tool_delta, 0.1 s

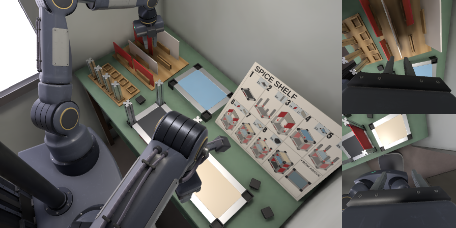R 15 600 193, 0 100 0, 40 0 -92, 70. L -87 791 845, 0 100 0, 94 0 34, 26. Base. Camera 1746, 0 85 53, 100 0 0

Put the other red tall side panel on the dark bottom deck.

R500500500 L553503505500500482500 B500500500
